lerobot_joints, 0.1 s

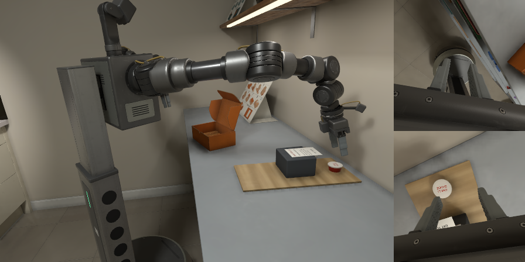R joints 106 65 -124 60 -65 5 -48, 522 -719 121, 18 -18 -97, -71 -71 0, 63. L joints 114 53 -117 122 -63 9 -16, 458 300 162, 6 -21 -98, 9 -97 22, 32. Torso joints 780. Base. Camera -358 -1041 490, 58 75 -31, 77 -63 -8
{"right_j1.pos": 106.3, "right_j2.pos": 65.4, "right_j3.pos": -123.9, "right_j4.pos": 60.2, "right_j5.pos": -64.9, "right_j6.pos": 5.3, "right_j7.pos": -48.4, "right_grip.pos": 58, "left_j1.pos": 113.7, "left_j2.pos": 53.3, "left_j3.pos": -117.5, "left_j4.pos": 121.8, "left_j5.pos": -63.0, "left_j6.pos": 9.3, "left_j7.pos": -16.3, "left_grip.pos": 29, "t1.pos": 780.1, "forward.pos": 0.0, "left.pos": 0.0, "turn_left.pos": 0.0}

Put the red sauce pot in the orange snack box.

{"right_j1.pos": 106.2, "right_j2.pos": 65.3, "right_j3.pos": -123.9, "right_j4.pos": 60.1, "right_j5.pos": -64.9, "right_j6.pos": 5.4, "right_j7.pos": -48.5, "right_grip.pos": 58, "left_j1.pos": 113.7, "left_j2.pos": 53.2, "left_j3.pos": -117.5, "left_j4.pos": 121.8, "left_j5.pos": -62.9, "left_j6.pos": 9.3, "left_j7.pos": -16.3, "left_grip.pos": 29, "t1.pos": 780.1, "forward.pos": 0.0, "left.pos": 0.0, "turn_left.pos": 0.0}
